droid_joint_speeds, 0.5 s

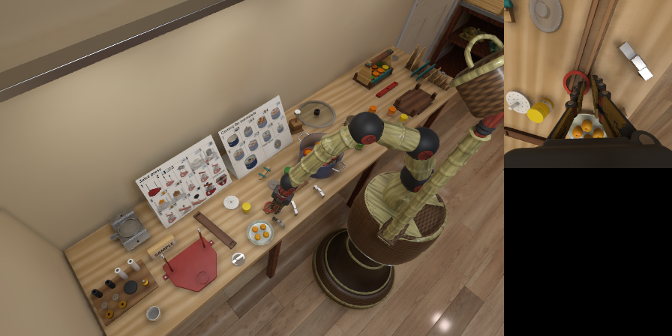R joints -44 20 41 92 -13 18 -52, 448 378 32, 16 6 -99, -94 -30 -17, 16. Torso joints 246. Base. Camera 4 981 1435, 41 -40 -82, -70 -72 0

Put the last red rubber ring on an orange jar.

[0.00, 0.02, 0.01, -0.01, -0.01, -0.01, 0.01, 0.88, 0.000, 0.000, 0.000, 0.000]
